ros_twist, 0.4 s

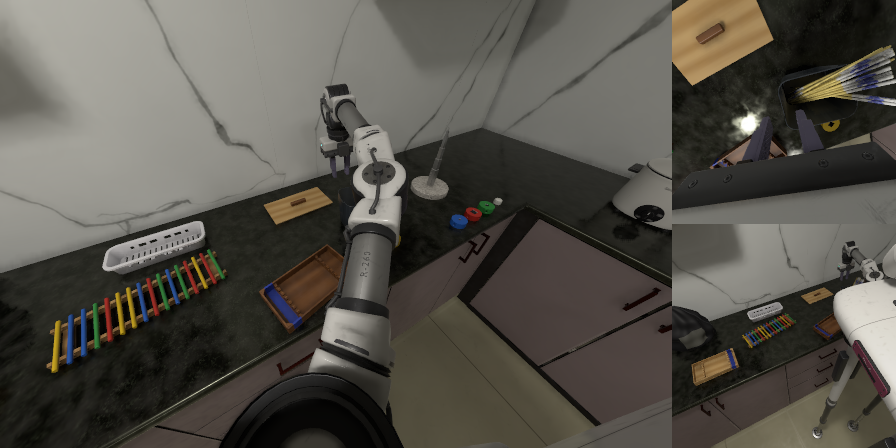R 904 -195 1092, 1 -6 -100, 11 -99 6, 34. Base. Head -14 43. Camera 251 -20 1479, 71 -17 -68, -24 -97 0

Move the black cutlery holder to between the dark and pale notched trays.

twist: {linear: {x: -0.042, y: 0.001, z: -0.146}, angular: {x: 0.00, y: 0.00, z: 0.02}}
gripper: {position: 0.030}
cmd_vel: {linear: {x: 0.000, y: 0.000}, angular: {z: 0.000}}
head: {pan: 0.00, tilt: 0.00}
